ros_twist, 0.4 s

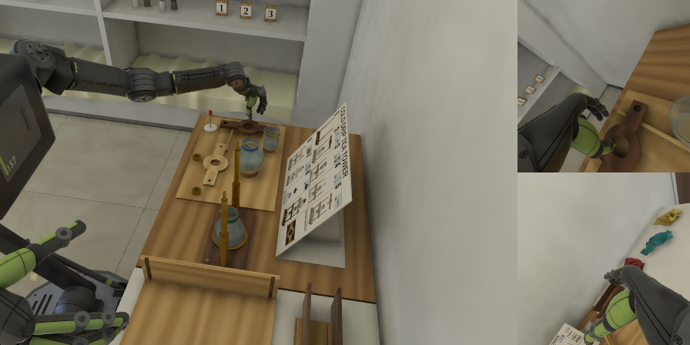R 443 -416 1306, 70 65 -29, 57 -75 -33, 96, tips 15 -12 123, 21 106 124, 4 106 125, -13 107 122, -28 104 102. L 600 577 855, 1 -1 -100, -59 -80 0, 41, tips 15 -18 125, 24 -75 126, 6 -75 126, -10 -40 66, -22 -39 59. Base. Camera 607 -656 1699, 2 73 -68, 100 4 7

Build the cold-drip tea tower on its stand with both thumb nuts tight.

right_twist: {linear: {x: 0.000, y: 0.000, z: 0.000}, angular: {x: 0.00, y: 0.00, z: 0.00}}
right_gripper: {position: 0.096}
right_thumb: {thumb_x: 0.000, thumb_y: 0.000, thumb_z: 0.000}
right_index: {index_x: 0.000, index_y: 0.000, index_z: 0.000}
right_middle: {middle_x: 0.000, middle_y: 0.000, middle_z: 0.000}
right_ring: {ring_x: 0.000, ring_y: 0.000, ring_z: 0.000}
right_little: {little_x: 0.000, little_y: 0.000, little_z: 0.000}
left_twist: {linear: {x: -0.007, y: 0.004, z: -0.063}, angular: {x: 0.03, y: 0.00, z: 0.04}}
left_gripper: {position: 0.041}
left_thumb: {thumb_x: 0.000, thumb_y: 0.000, thumb_z: 0.000}
left_index: {index_x: 0.000, index_y: 0.000, index_z: 0.000}
left_middle: {middle_x: 0.000, middle_y: 0.000, middle_z: 0.000}
left_ring: {ring_x: 0.000, ring_y: 0.000, ring_z: 0.000}
left_little: {little_x: 0.000, little_y: 0.000, little_z: 0.000}
cmd_vel: {linear: {x: 0.000, y: 0.000}, angular: {z: 0.000}}
